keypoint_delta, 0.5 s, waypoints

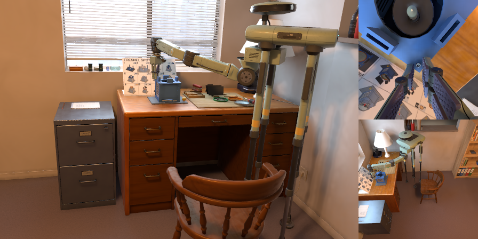R -151 410 2280, 0 100 0, -62 0 -79, 15. Base. Camera 576, 1 31 95, 100 -5 0

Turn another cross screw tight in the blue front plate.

R498500497488500511513500490
